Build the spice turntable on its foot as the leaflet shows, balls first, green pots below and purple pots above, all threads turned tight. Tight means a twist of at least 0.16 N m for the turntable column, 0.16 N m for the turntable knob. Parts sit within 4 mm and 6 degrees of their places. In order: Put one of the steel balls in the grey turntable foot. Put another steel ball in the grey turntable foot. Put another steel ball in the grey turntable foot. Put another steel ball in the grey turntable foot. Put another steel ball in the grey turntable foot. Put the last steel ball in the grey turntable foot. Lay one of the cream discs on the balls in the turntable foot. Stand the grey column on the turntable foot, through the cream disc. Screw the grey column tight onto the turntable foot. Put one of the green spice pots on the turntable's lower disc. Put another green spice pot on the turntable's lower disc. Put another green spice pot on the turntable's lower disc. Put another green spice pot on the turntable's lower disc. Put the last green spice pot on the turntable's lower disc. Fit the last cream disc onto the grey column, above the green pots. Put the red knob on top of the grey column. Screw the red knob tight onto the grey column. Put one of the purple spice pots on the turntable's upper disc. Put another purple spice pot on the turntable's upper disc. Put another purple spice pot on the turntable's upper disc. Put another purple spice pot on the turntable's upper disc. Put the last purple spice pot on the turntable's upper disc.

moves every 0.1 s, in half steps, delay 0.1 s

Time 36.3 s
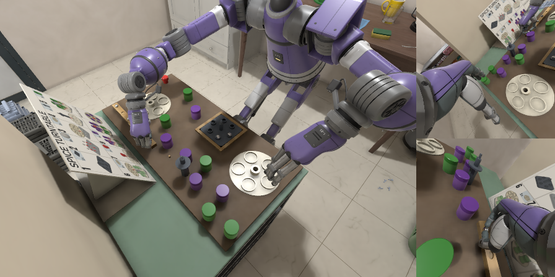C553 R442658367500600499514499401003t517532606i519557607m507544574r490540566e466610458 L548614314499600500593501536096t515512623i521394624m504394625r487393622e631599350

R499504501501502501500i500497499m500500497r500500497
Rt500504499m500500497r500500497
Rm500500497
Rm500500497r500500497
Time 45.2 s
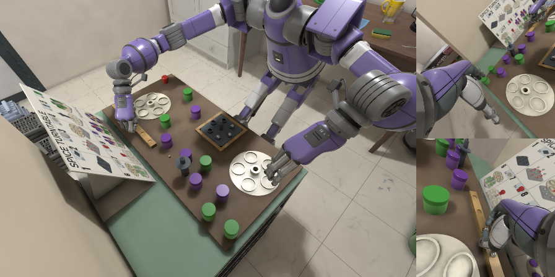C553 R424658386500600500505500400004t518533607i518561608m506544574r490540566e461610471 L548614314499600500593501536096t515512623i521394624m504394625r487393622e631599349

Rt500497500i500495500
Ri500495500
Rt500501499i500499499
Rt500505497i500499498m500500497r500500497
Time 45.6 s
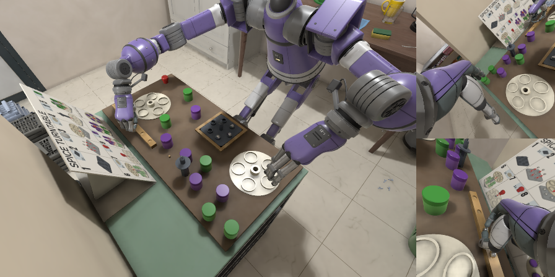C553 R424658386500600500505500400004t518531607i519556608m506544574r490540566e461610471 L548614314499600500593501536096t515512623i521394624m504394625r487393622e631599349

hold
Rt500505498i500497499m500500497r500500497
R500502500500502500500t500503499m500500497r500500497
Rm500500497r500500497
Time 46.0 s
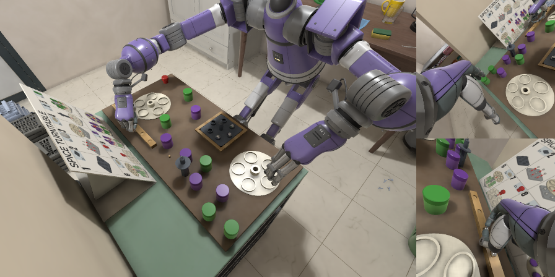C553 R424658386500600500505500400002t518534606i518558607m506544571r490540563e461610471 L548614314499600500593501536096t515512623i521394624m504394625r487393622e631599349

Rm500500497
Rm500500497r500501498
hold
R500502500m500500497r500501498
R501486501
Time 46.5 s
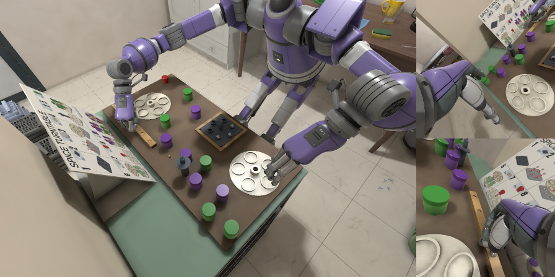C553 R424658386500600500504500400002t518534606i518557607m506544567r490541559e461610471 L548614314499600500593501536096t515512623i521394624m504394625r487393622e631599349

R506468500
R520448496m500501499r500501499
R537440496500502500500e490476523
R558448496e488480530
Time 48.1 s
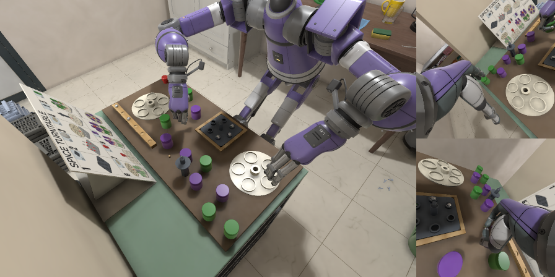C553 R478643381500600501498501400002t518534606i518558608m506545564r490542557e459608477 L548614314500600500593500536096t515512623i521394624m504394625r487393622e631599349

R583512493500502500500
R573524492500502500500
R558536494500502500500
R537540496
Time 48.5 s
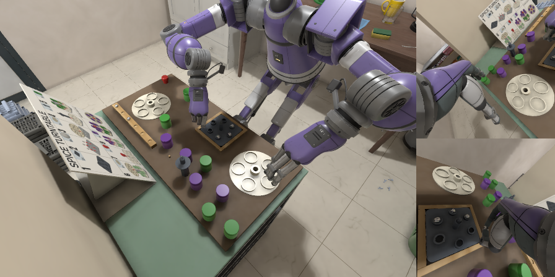C553 R494647379500600501497501400002t518534606i518558608m506545564r490542557e461612471 L548614314500600500593500536096t515512623i521394624m504394625r487393622e631599349

R520538499
R506524500
hold
hold
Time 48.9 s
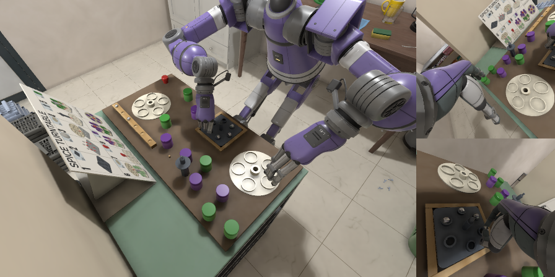C553 R498654379500600501496501400002t518534606i518558608m506545564r490542557e463616469 L548614314499600500593500536096t515512623i521394624m504394625r487393622e631599349

hold
R500508500
R499514499
R500516500499500499500
R500514500t500502499i501495497
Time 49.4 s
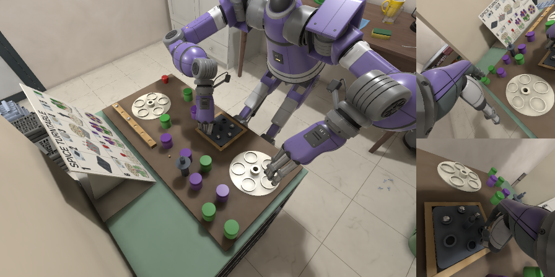C553 R497655379500600501496500400002t518534606i518558608m506545564r490542557e464617469 L548614314499600500593500536096t515512623i521394624m504394625r487393622e631599349

R500510500
R500506500i501497498
Rt500501500i500499500
R500500500500502500500t500499500i500501500
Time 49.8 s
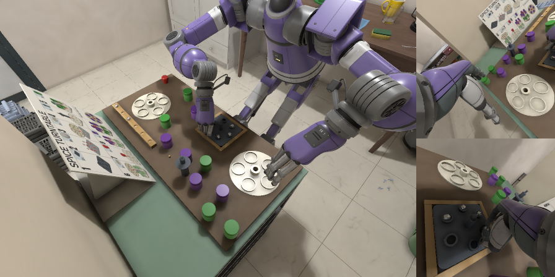C553 R497657379500600500496500400002t518534606i519558607m506545564r490542557e464619470 L548614314499600500593500536096t515512623i521394624m504394625r487393622e631599349

Ri500502500
Rt500498500i500502500
Rt500496500i499505500m500499503r500499503
Rt500498500m500499504
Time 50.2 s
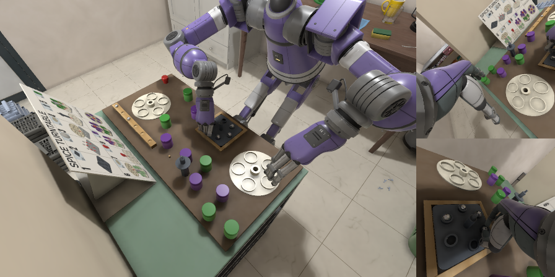C553 R497657379500600500495500400005t518532606i519559608m506545564r490542557e464619470 L548614314499600500593500536096t515512623i521394624m504394625r487393622e631599349

R500498500t500499500i499504500e497490500
R497480500m500500503r500500502
R487458502m500500504r500499504
R463446507500498500500m500500505r500499504
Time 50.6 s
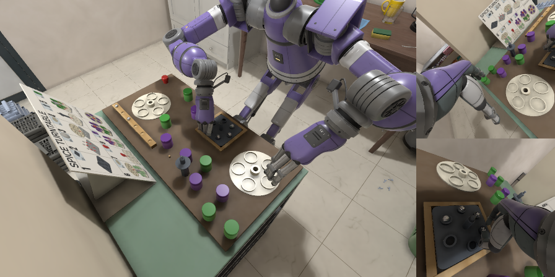C553 R497654379500600500495500400008t518530606i518564608m506544569r490541561e463617470 L548614314499600500593501536096t515512623i521394624m504394625r487393622e631599350

R440446512t500499500r500499504
R417462516500498500500
R405480520500496500500m500500502
R397494522
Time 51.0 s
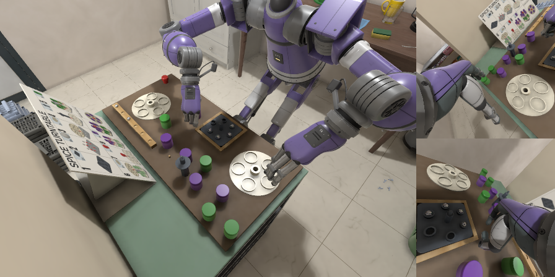C553 R483645382500600500497500400009t518530606i518564608m506544573r490540565e460611475 L548614314499600500593501536096t515512623i521394624m504394625r487393622e631599350

R396498521500496500500
R399500521
R396500521501498501500
R399500521501496501500e495486517
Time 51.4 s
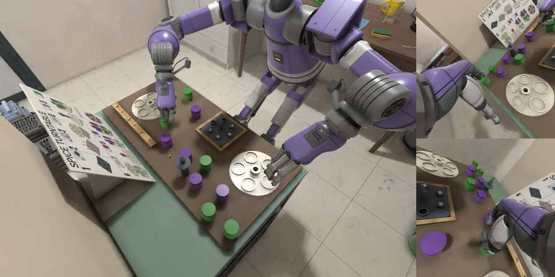C553 R461645386500600500500500400009t518529606i518564608m506543574r490540566e458608483 L548614314499600500593501536096t515512623i521394624m504394625r487393622e631599350

R399500521499496501500e495486512
R397500522499498501500
R397500522500498500500
R402502521500496500500
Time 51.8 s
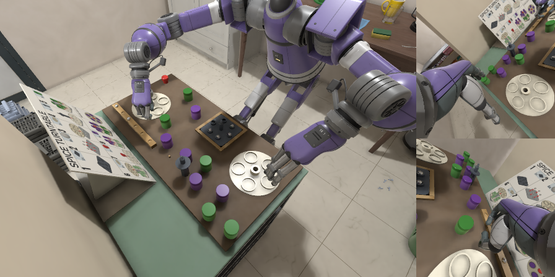C553 R440645391500600500502500400009t518529606i518564608m506543574r490540566e457606485 L548614314499600500593501536096t515512623i521394624m504394625r487393622e631599349

R403506519
R416512517500498503500
R433518514
R452526510
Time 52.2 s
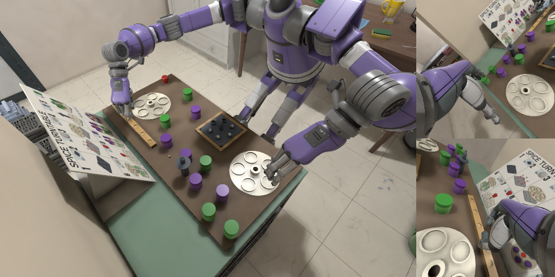C553 R421646395500600500504500400009t518529606i518564608m506543574r490540566e457605480 L548614314500600500593500536096t515512623i521394624m504394625r487393622e631599349

R470528505
R485520502
hold
R500502500
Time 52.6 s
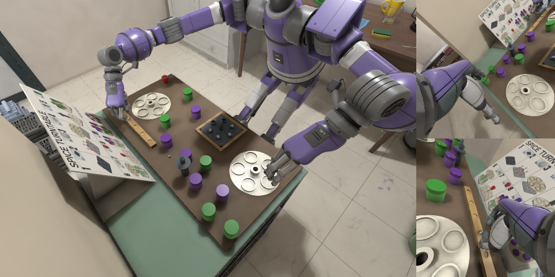C553 R415651396500600500504500400009t518529606i518564608m506543574r490540566e458606476 L548614314500600500593500536096t515512623i521394624m504394625r487393622e631599349

hold
R500502500
R500512500500498500500
R500524500
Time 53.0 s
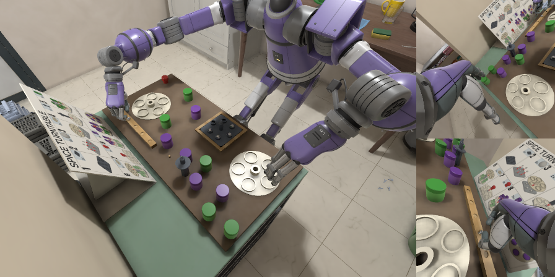C553 R415651396499600500504500400009t518529606i518564608m506543574r490540566e458606476 L548614314499600500593501536096t515512623i521394624m504394625r487393622e631599349

R499530501
R499528501
R500522500
R500514500
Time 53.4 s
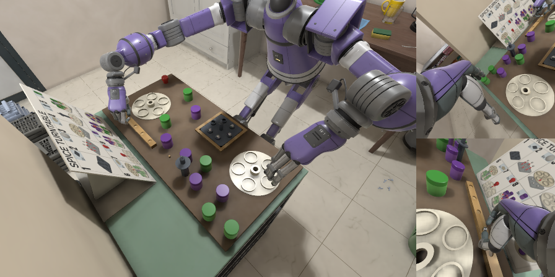C553 R415657396500600500505500400009t518529606i518564608m506543574r490540566e459608475 L548614314499600500593500536096t515512623i521394624m504394625r487393622e631599349

R500506500
R500504500501500499500
Rt500503500i500498501
Rt500505500i500496501
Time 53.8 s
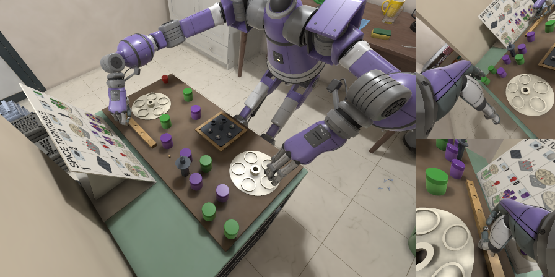C553 R415658396500600500505500400009t518529606i518564607m506543574r490540566e459609475 L548614314499600500593501536096t515512623i521394624m504394625r487393622e631599349

hold
Ri501495500
Rt500497500i501495500
hold
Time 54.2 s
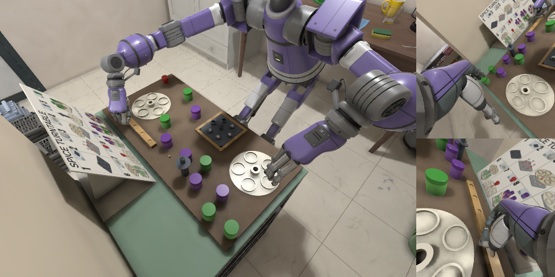C553 R415658396500600500505500400003t518534606i518560607m506543574r490540566e459609474 L548614314499600500593501536096t515512623i521394624m504394625r487393622e631599349

Rt500499500i499500500
Rt500503499i500499499m500500499r500501499
Rt500504499i500498499m500500497r500500497
Rt500504498
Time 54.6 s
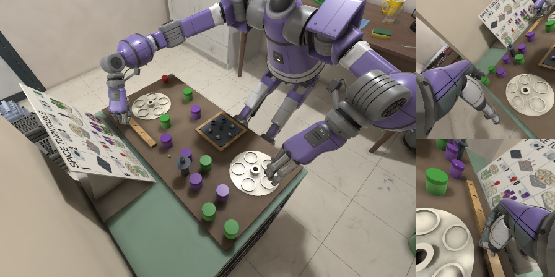C553 R415658396500600500505500400003t517533606i519558607m506543574r490540565e459609474 L548614314499600500593501536096t515512623i521394624m504394625r487393622e631599349

Rt500503499i500497499m500500497r500500497
Rm500500497r500500497
Rm500500497
Rm500500497r500500497
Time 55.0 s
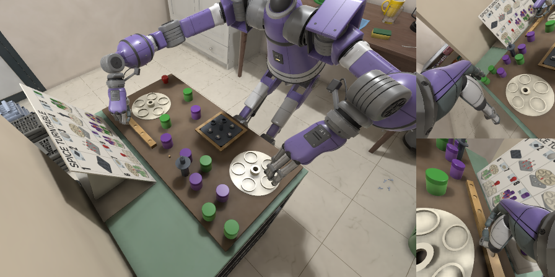C553 R415658396500600500505500400002t517534606i518558607m507544570r490540561e459609474 L548614314499600500593501536096t515512623i521394624m504394625r487393622e631599349

hold
R501502501m500500497r500501498
R501486501500502500500
R507466501500504500500
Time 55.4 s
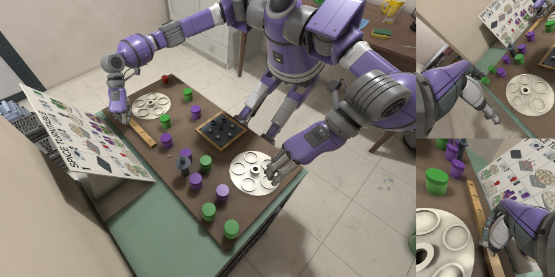C553 R415658396500600500505500400002t517534606i518558607m507544567r490541558e459609475 L548614314499600500593500536096t515512623i521394624m504394625r487393622e631599349

R523446499500512500500t501503499i501495498m500501498r500501499e489478536
R540440499500518500500
R562448498500524500500
R578466499500526500500
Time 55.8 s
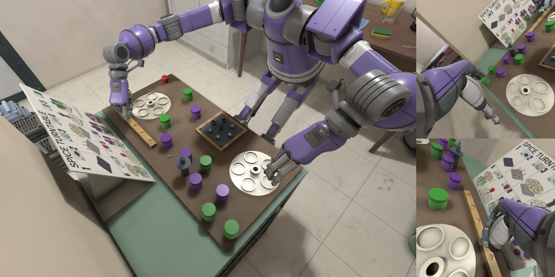C553 R421647396500600500495500400002t518534606i519557607m507545564r490542557e457605481 L548614314499600500593501536096t515512623i521394624m504394625r487393622e631599349

R588484497500526500500
R588494497499528499500
R588500497500528497500
R589500495500530497500
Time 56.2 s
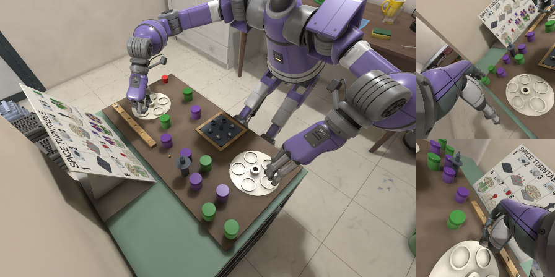C553 R439644395499600500475500403002t518534606i519557607m507545564r490542557e457605491 L548614314499600500593500536096t515512623i521394624m504394625r487393622e631599350

R589500495501530499500e500500497
R588500497501530499500
R588498497501530499500
R589500495501532499500
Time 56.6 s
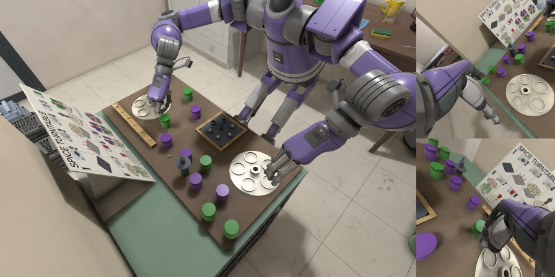C553 R458644395500600501454500411002t518534606i519557608m507545564r490542557e457606491 L548614314500600500593500536096t515512623i521394624m504394625r487393622e631599349

R588500497500532500500
R588500497500530500500
R588500497500530500500
R589500495500530500500e517512423
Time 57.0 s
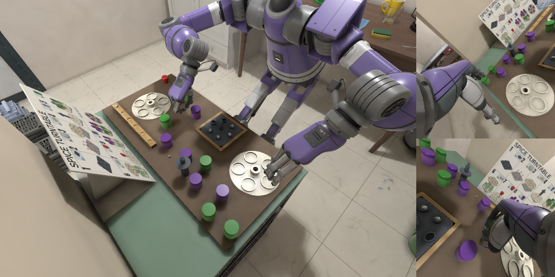C553 R476644394500600500435500424002t518534606i519557608m507545564r490542557e458609482 L548614314500600500593500536096t515512623i521394624m504394625r487393622e631599349

R588500497501530499500e522508417
R588500497501528499500e528500414
R588504497501526499500e531490414
R586512495500526500500e535480412
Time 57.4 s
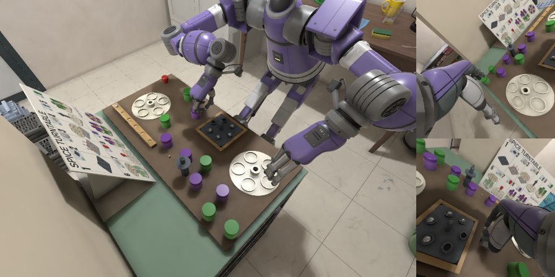C553 R495644393500600500421500439002t518534606i519557608m507545564r490542557e463611465 L548614314500600500593500536096t515512623i521394624m504394625r487393622e631599349

R575524496501524501500e534480422
R565536498501520499500e533478435
R541540500501512499500e521480460
R521538501500506500500e509482478
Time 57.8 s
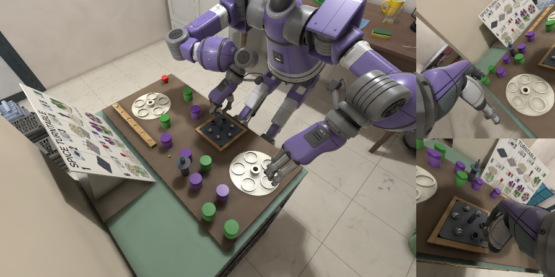C553 R510649393500600500412500453002t518534606i519557608m507545564r490542557e470607449 L548614314500600500593500536096t515512623i521394624m504394625r487393622e631599349

R506524500e501490493
Re501498499
hold
hold
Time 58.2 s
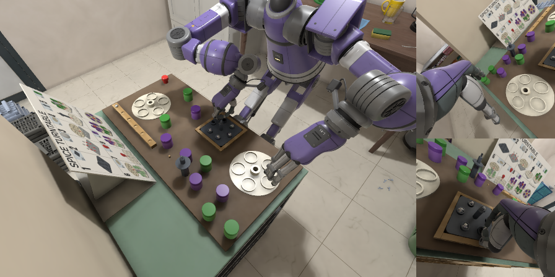C553 R512654393500600500411500454002t518534606i519557608m507545564r490542557e471605446 L548614314499600500593501536096t515512623i521394624m504394625r487393622e631599349

R500506500
R499512499501500499500e499492499
R499516499e497486497
R500514500e497486497
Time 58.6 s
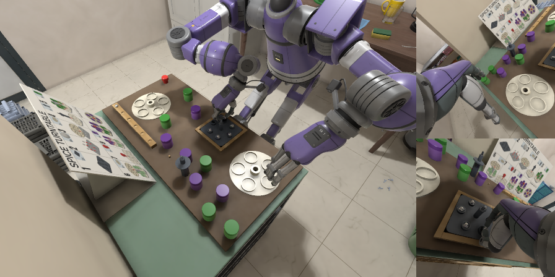C553 R511655393500600501411500454002t518534606i519557608m507545564r490542557e471604446 L548614314500600500593500536096t515512623i521394624m504394625r487393622e631599350

R501510501t499503499e500488497
R500504500t499502499i500497498e501486496
Rt500501500i500499500e497480497
Rt501499500i500501500
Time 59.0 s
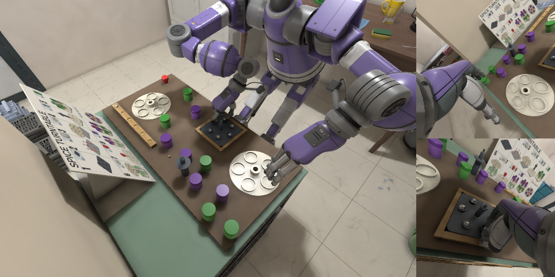C553 R512657393500600501411501454002t517534606i518557608m507545564r490542557e471601445 L548614314499600500593501536096t515512623i521394624m504394625r487393622e631599349

R500500500t501498500
R500502500500502500500t500498500i500502500
Rt500497500i500505500m500499504r500499504
R500500500i499506500m500499505r500499505
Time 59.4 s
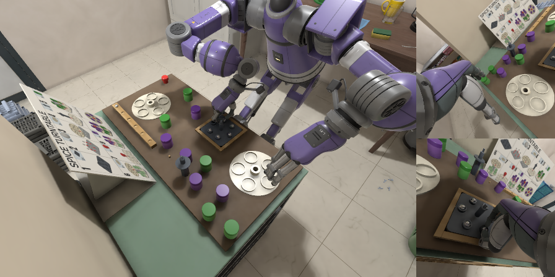C553 R512657393500600501411500455005t518532606i519558607m507545564r490542557e471600444 L548614314499600500593500536096t515512623i521394624m504394625r487393622e631599349

Ri499506500r500499504
Ri499503500m500500503
Ri500500501m500500503r500500502
R497486500i500499500m500500504r500500503e496474499
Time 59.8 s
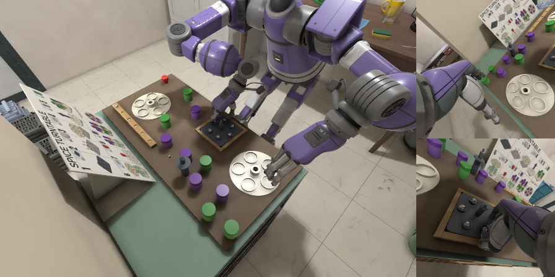C553 R512657393500600501411500455009t518530606i518565607m507544570r490541562e471600444 L548614314499600500593500536096t515512623i521394624m504394625r487393622e631599349

R490462502i500499500r500500503e490444502
R470446505500504500500m500500503e484422515
R442442512500510500500r500500501e473404538
R416456517500514500500e469416556
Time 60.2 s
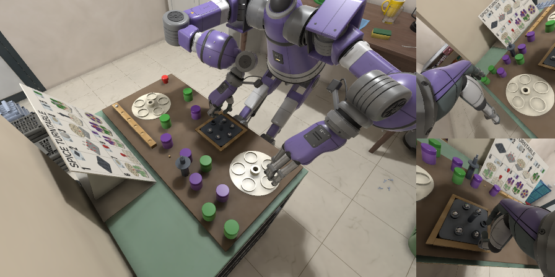C553 R507649393500600500410500456009t518530606i518564608m507543574r490541565e470590445 L548614314499600500593501536096t515512623i521394624m504394625r487393622e631599349

R399476521500516500500e463456572
R390492524500516500500t499500500r500500501e462488579
R390498524500516500500e467500576
R389498522500516500500e473498573 Le501496501
